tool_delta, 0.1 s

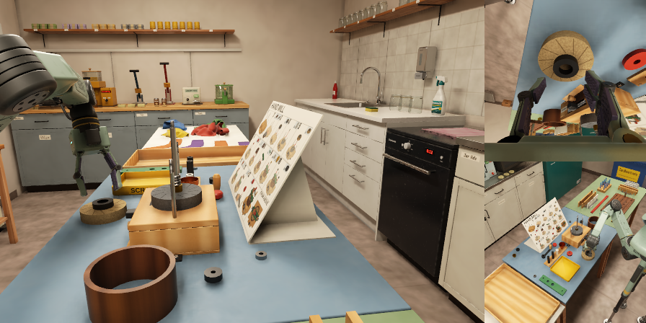R -358 258 785, 26 90 -35, 79 0 61, 68. Base. Camera 337, 0 25 97, 100 1 0

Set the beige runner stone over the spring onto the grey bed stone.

R502501505500500500500 B500500500
